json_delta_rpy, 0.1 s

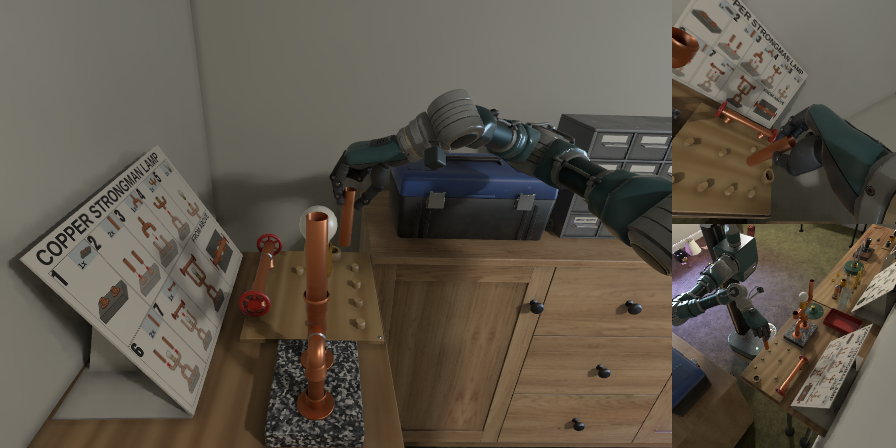R 487 -397 1029, 25 -20 -95, 92 -27 30, 15, tips 15 31 124, 22 62 126, 4 60 126, -10 40 66, -22 39 59. Base. Camera 592 259 1327, -11 -88 -46, -99 11 3

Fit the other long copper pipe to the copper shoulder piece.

{"arm": {"position": {"x": 6.9, "y": 16.4, "z": 16.4}, "rotation": {"roll": -0.2, "pitch": -0.4, "yaw": 1.4}, "grip": 0.00}}
